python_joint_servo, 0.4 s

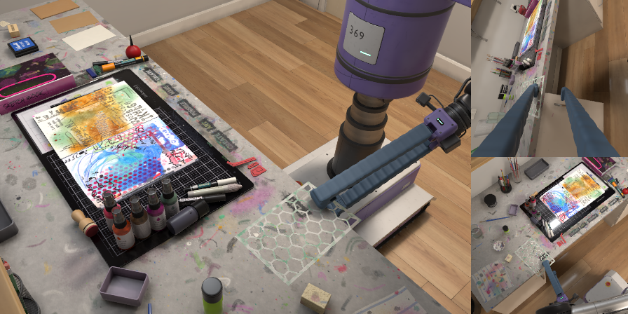R joints -64 69 130 73 -59 98, 545 290 736, 77 -29 -56, -59 -3 -80, 87. Torso joints 209. Camera 1107 657 1506, -44 -56 -70, -79 61 0
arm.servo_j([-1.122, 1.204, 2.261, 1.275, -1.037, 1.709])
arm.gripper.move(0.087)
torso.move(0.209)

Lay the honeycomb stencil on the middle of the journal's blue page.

arm.servo_j([-1.104, 1.145, 2.269, 1.280, -1.018, 1.644])
arm.gripper.move(0.056)
